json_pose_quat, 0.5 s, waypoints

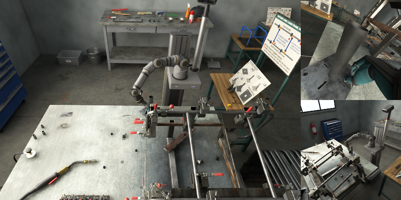R 366 -304 62, -27 13 -96, 59 80 -6, 0, tips 14 32 105, 18 45 104, 4 43 103. Base. Camera 1550 -329 1198, -76 3 -66, 1 100 3
{"arm": {"position": [0.366, -0.304, 0.062], "rotation": [0.149, -0.314, -0.938, -0.020], "gripper": 0.000, "thumb": [0.014, 0.032, 0.105], "index": [0.018, 0.045, 0.104], "middle": [0.004, 0.043, 0.103]}, "base": [0.000, 0.000, 0.000]}

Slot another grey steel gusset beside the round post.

{"arm": {"position": [0.368, -0.305, 0.056], "rotation": [0.146, -0.314, -0.938, -0.016], "thumb": [0.014, 0.046, 0.100], "index": [0.017, 0.039, 0.101], "middle": [0.004, 0.038, 0.100]}}
